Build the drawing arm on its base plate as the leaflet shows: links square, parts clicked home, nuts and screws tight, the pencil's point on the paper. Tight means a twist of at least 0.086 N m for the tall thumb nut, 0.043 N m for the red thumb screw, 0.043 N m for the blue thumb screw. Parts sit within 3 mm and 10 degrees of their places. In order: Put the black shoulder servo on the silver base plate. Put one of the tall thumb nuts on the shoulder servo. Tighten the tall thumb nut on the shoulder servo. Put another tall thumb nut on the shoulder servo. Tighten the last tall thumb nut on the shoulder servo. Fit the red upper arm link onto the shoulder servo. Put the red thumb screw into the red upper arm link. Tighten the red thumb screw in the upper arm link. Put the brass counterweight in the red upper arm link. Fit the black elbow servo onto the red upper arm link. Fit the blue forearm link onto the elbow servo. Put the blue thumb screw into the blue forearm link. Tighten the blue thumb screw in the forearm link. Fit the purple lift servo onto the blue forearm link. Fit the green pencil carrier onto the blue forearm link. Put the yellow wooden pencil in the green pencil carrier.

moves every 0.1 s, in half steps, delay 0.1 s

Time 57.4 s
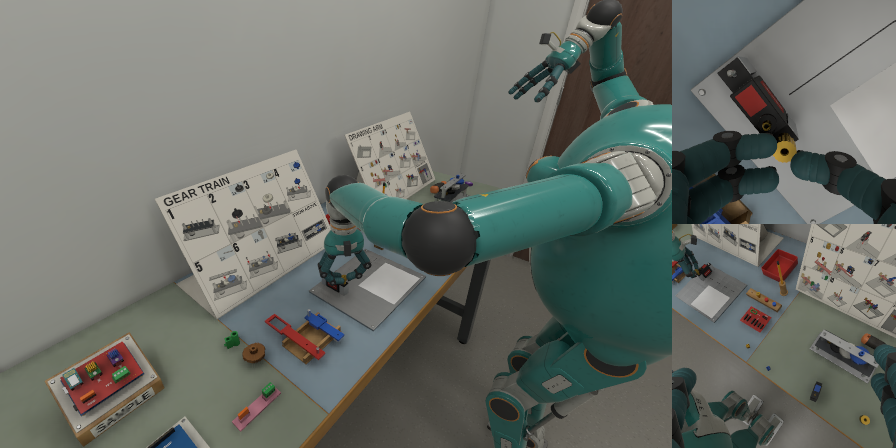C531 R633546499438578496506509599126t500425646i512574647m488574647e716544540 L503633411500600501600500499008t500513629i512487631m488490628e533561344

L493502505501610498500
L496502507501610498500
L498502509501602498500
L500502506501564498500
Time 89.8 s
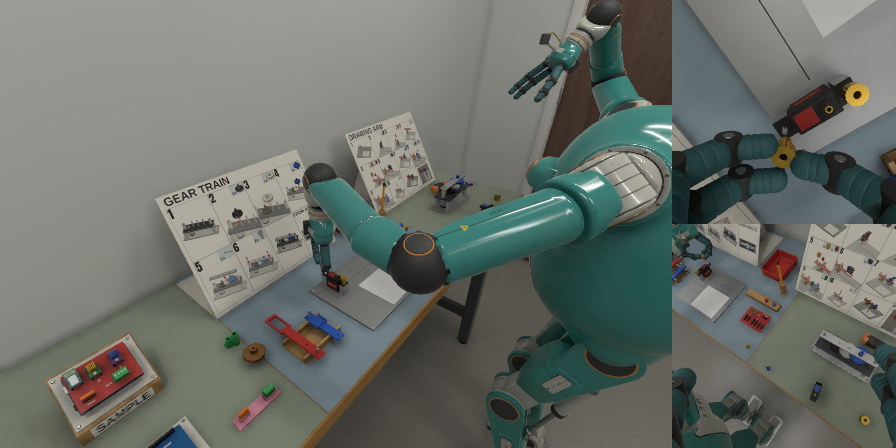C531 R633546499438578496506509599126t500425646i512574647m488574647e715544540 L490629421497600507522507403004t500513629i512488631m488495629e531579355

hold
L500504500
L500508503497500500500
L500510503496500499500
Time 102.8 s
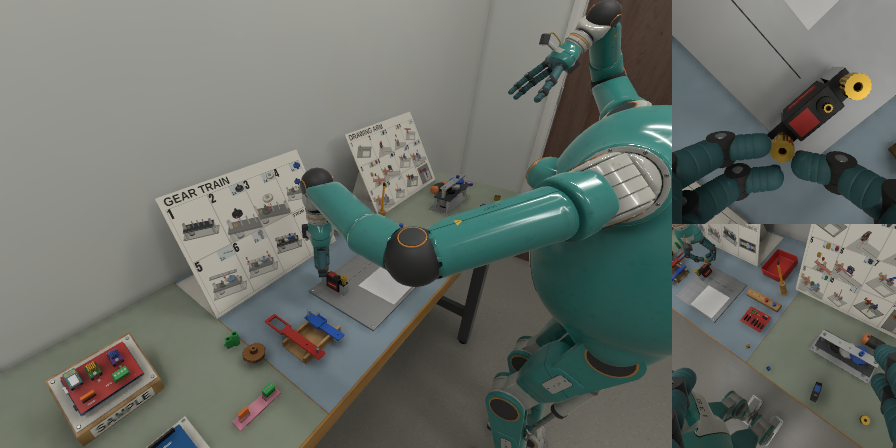C531 R633546499438578496506509599126t500425646i512574647m488574647e715544540 L490633422500600500498500400008t500514629i512484631m488493631e530579359

L502500504501610498500t500493498i500505498m500502498
L502500504501610498500t500493497i500507497m500504498
L503500505503610500500
L506500502500610500500i500508497m500503499
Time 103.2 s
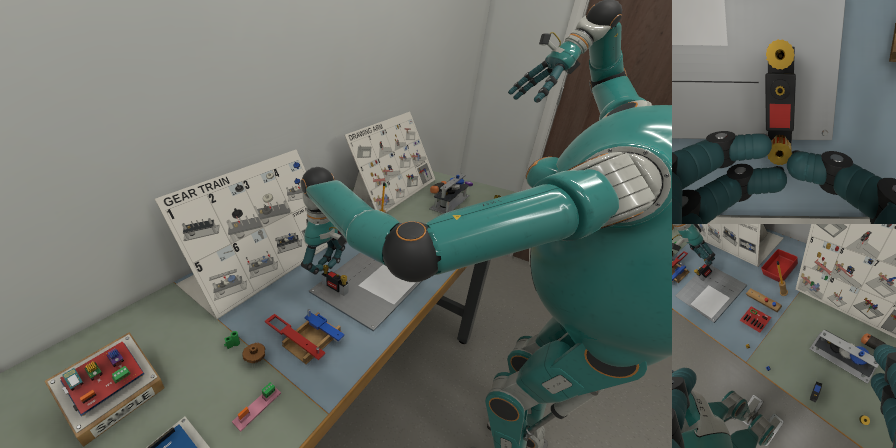C531 R633546499438578496506509599126t500425646i512574647m488574647e715544540 L490633423500600500419500442004t500511629i512484631m488496628e530577359

L507500501500610500500t500494497
L508500499501610498500
L507500498501610498500
L507500495500610500500
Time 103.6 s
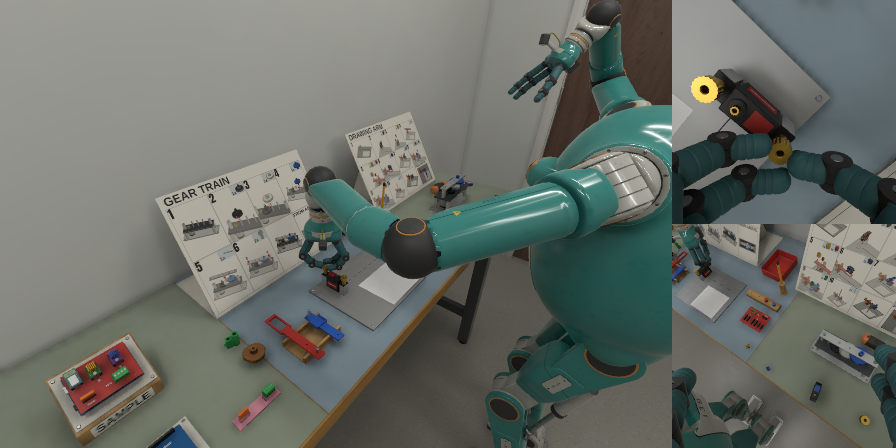C531 R633546499438578496506509599126t500425646i512574647m488574647e715544540 L491633424500600500402500521003t500511629i512484631m488498628e529575359

L507502492500610500500
L505502491500610500500
L504502490500610500500t500493496
L502502489500610500500
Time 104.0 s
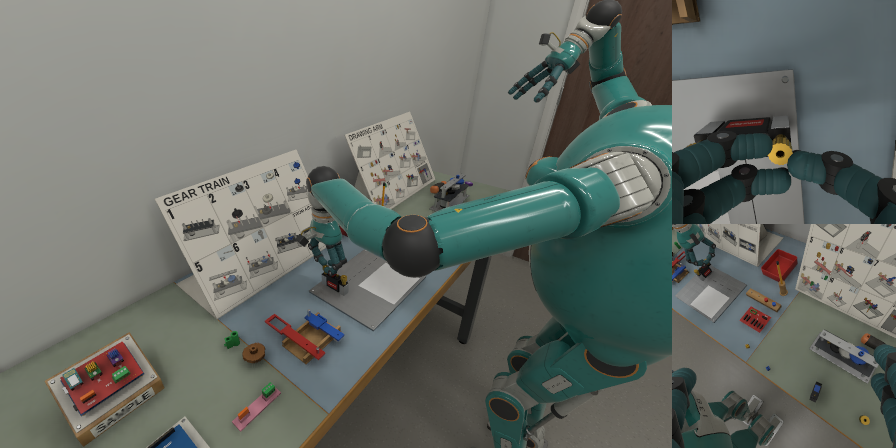C531 R633546499438578496506510599126t500425646i512574647m488574647e715544540 L493633423499600500442499581003t500511630i512484631m488498628e529574358

L501502487498610499500
L501502487498610499500
L499502486500608500500
L496502486500608500500
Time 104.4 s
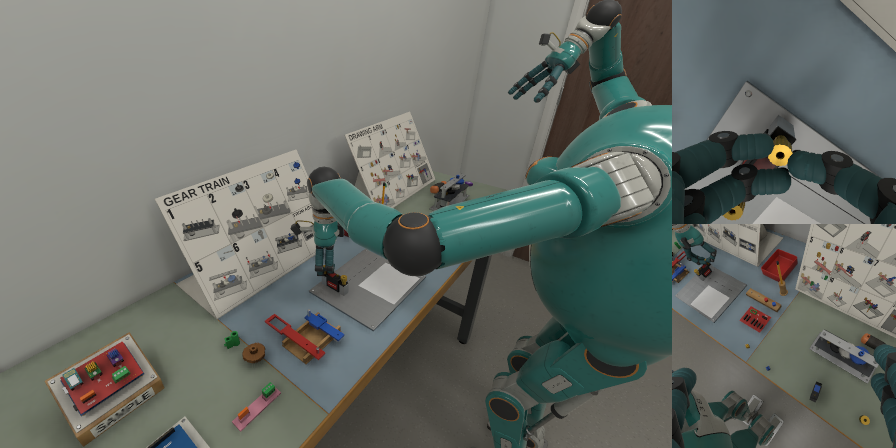C531 R633546499438578496506510599126t500425646i512574647m488574647e715544540 L493633422499600501531500595003t500511630i512485631m488498628e529572356

L493502486500610500500t500493495
L492502488500610500500
L491502489500608500500
L489502491500608500500
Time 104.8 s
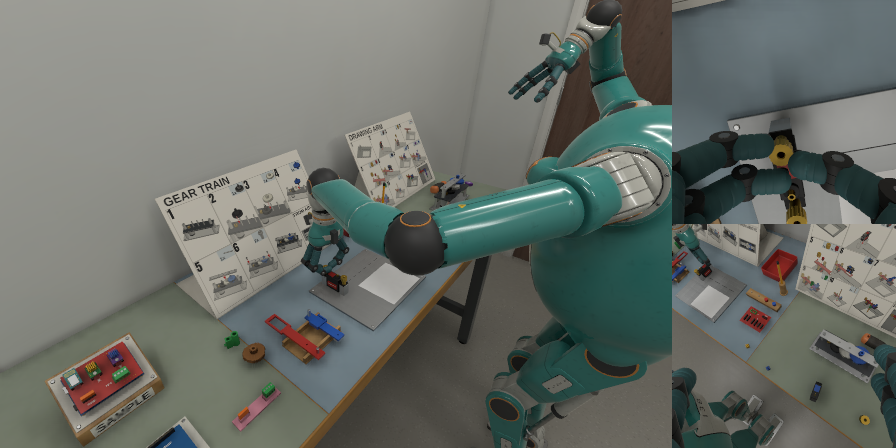C531 R633546499438578496506510599126t500425646i512574647m488574647e715544540 L493633421500600501591500541003t500512630i512485631m488498628e529571356

L488502492500608500500
L487502494500608500500
L487502497500610500500i500506497
L487502497500610500500
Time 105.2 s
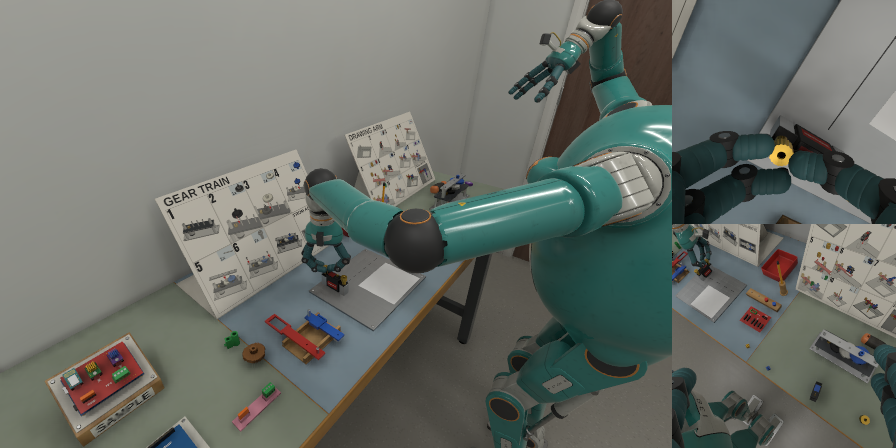C531 R633546499438578496506509599126t500425646i512574647m488574647e715544540 L492633421501600501591500460003t500512630i512486631m488498628e529570356

L487502499500602500500
L490502499500562500500
hold
hold
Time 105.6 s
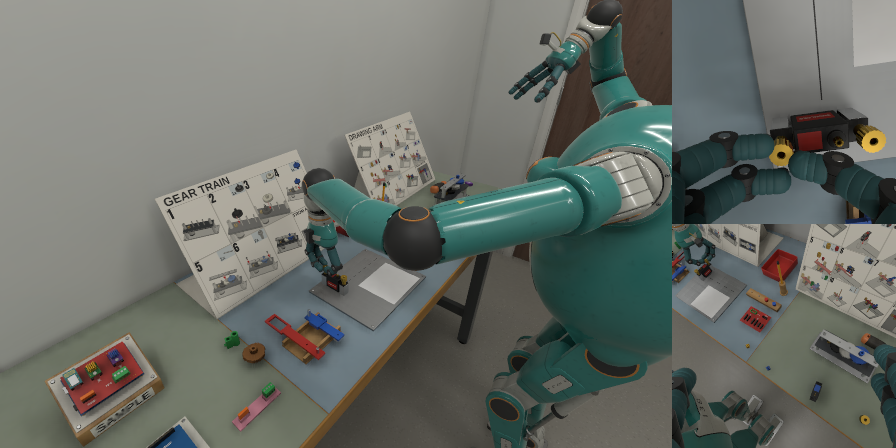C531 R633546499438578496506509599126t500425646i512574647m488574647e715544540 L491633421501600500562500421003t500512630i512486631m488498628e529570357

hold
L494500498499478502500t500496498i500503499
L494500498499452502500t500500499i500501500
L495500496499420502500t500502500i500499500m500498500
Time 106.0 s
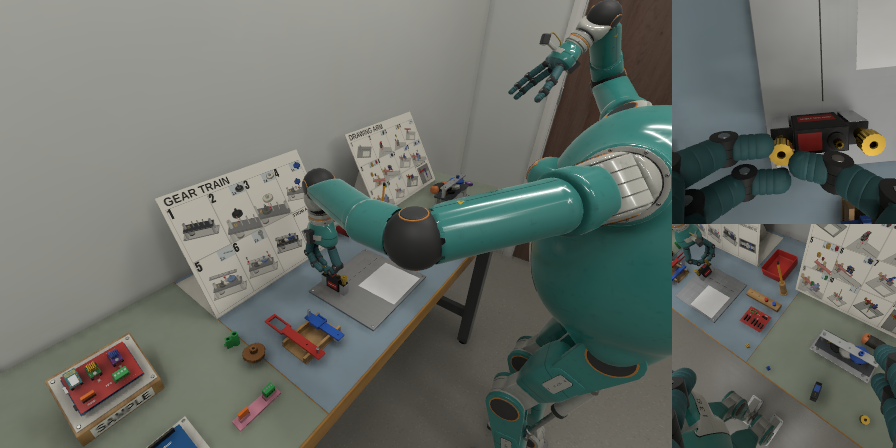C531 R633546499438578496506509599126t500425646i512574647m488574647e715544540 L491633421501600500573499432004t500512630i512485631m488498628e529570357

L498500496499396502500t500503500i500497500m500497500
L503500497500386500500t500503500i500495500m500495500
L506500500500384500500t500505500i500495500m500489501
L506500502499384502500i500498500m500489502
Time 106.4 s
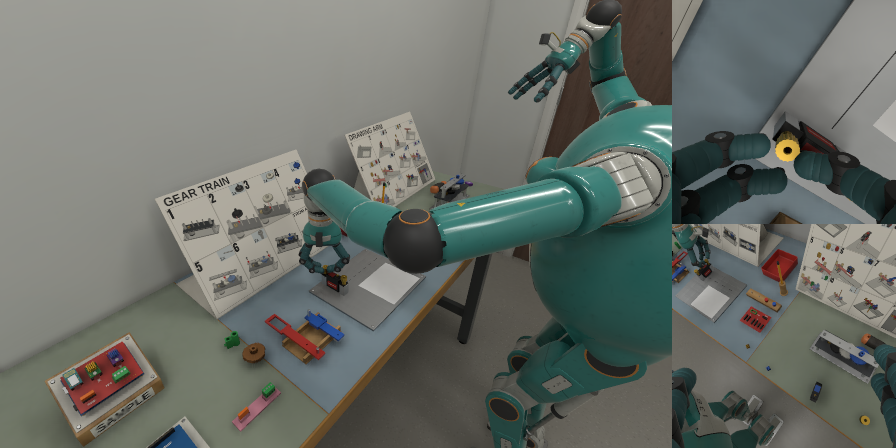C531 R633546499438578496506509599126t500425646i512574647m488574647e715544540 L491633420501600500600499497011t500516630i512482631m488494628e529570356

L506500502499384502500i500501499
L506502502499386502500t500500499m500495502
L505502504499386502500i500502500
L503500505500384500500t500499500
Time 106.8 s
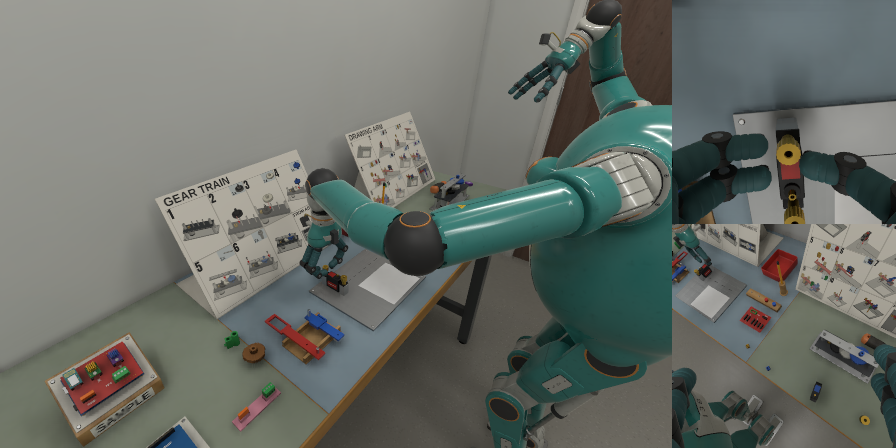C531 R633546499438578496506509599126t500425646i512574647m488574647e715544540 L492633421499600500567500574019t500519629i512482630m488484630e529571356

L503500505500384500500i500501500e502514504
L500500506500386500500
L499500504497386500500
L499500504497384500500
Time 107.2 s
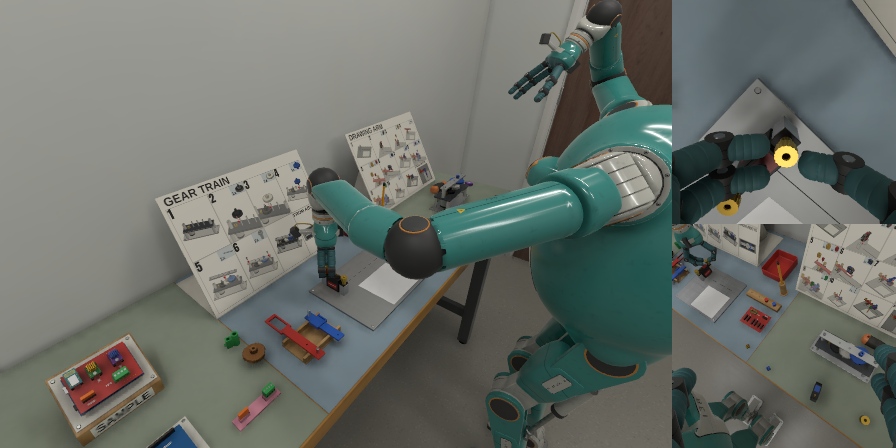C531 R633546499438578496506509599126t500425646i512574647m488574647e715544540 L493633422500600500475500597018t500518630i512483631m488483630e530574357

L498500506499384502500
L496502505500386500500
L495500503500386500500
L495500503499386502500
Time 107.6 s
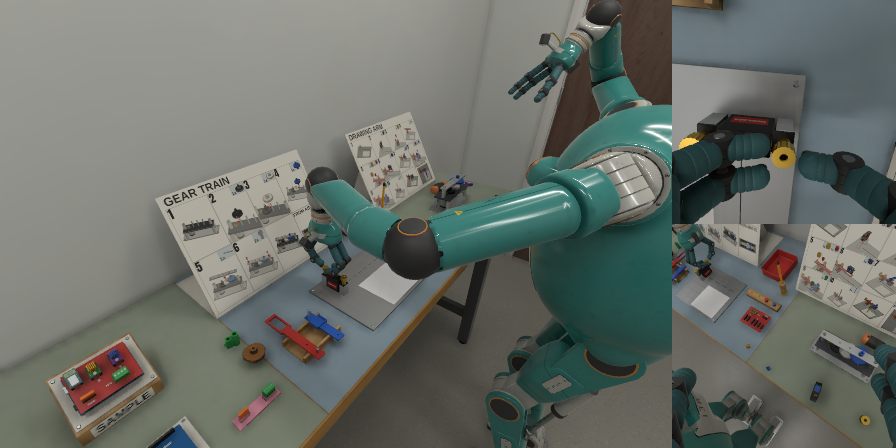C531 R633546499438578496506509599126t500425646i512574647m488574647e715544540 L492633423500600500415500553018t500518629i512483631m488483630e530575358

L495500503499386502500
L494500500500384500500
L494500498500384500500
L495500496497386500500
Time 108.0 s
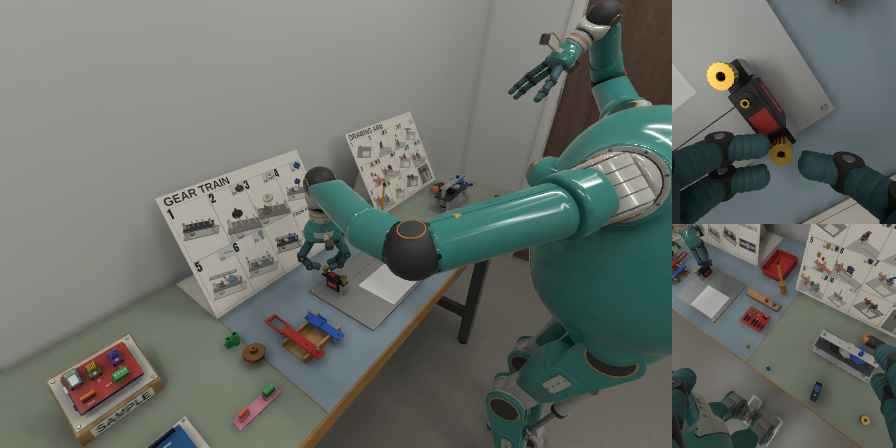C531 R633546499438578496506509599126t500425646i512574647m488574647e715544540 L491633423500600500409500459018t500518629i512483631m488483630e530577359

L495500496497386500500
L495500496500386500500
L497502495500386500500
L500500494499384502500
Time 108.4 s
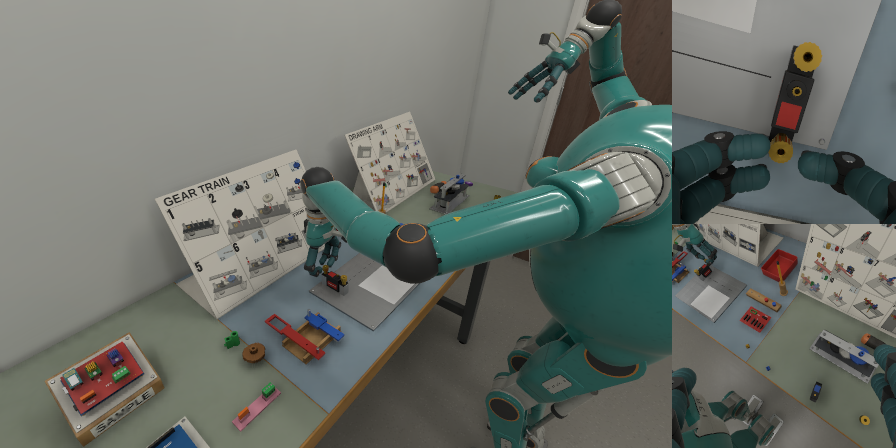C531 R633546499438578496506509599126t500425646i512574647m488574647e715544540 L490633422501600500462500407018t500518629i512483631m488483630e530578359

L500500494499392502500
L500500497500434500500
L501500498500476500500
L500500500500496500500
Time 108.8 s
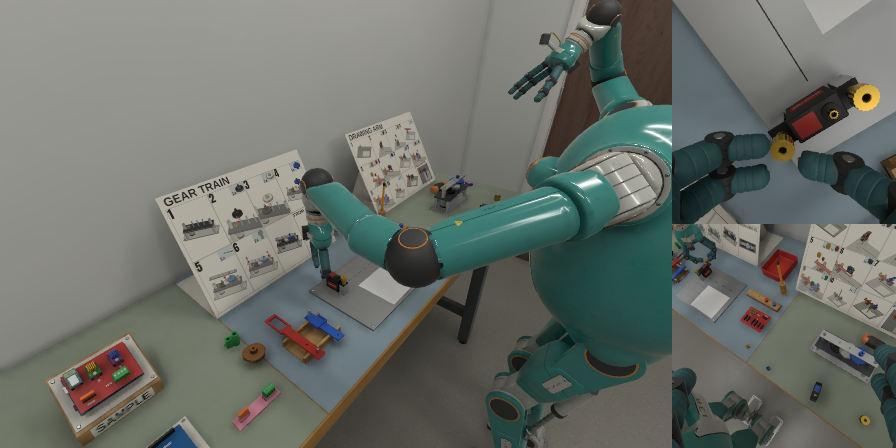C531 R633546499438578496506509599126t500425646i512574647m488574647e715544540 L490633421500600500524500403018t500518629i512483631m488483630e530580359

hold
Lt500496500i500504500m500504500
L500500500500502500500t500495500i500505500m500505500
Li500505500m500505500
